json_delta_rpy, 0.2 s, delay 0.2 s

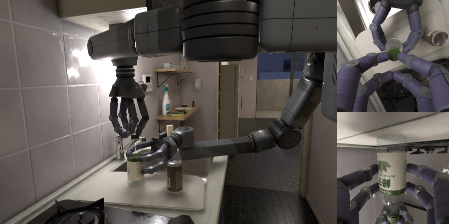R 694 68 92, 40 91 -13, -91 40 0, 51, tips 22 -35 175, 22 35 175, -22 34 176, -22 -35 175. L 705 91 202, 0 -3 -100, -95 31 -1, 14, tips 22 18 174, 22 -15 173, -22 -7 172, -22 8 172. Camera 352 718 376, 32 -93 -15, -95 -32 -3

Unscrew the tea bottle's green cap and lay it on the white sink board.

{"right": {"grip": 0.23}, "left": {"position": {"x": 0.1, "y": 1.7, "z": -5.0}, "grip": 0.00}}
